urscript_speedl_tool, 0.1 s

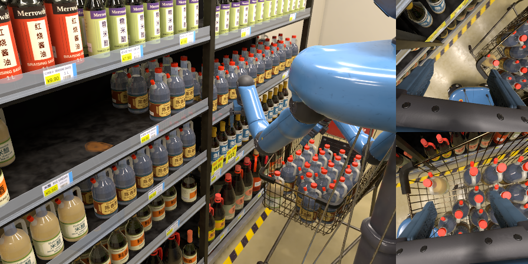R 557 819 1547, -31 91 28, 63 -3 78, 94. L 221 716 1507, 4 97 24, 100 -5 1, 94. Camera 1769, 1 45 89, 100 -1 0

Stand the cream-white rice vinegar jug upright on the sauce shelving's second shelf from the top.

speedl(in_tool([0.014, -0.160, 0.163, 0.02, 0.22, -0.01]), a=5) # right
rq_move(24) # right
speedl(in_tool([0.000, 0.000, 0.000, 0.00, 0.00, 0.00]), a=5) # left
rq_move(0) # left
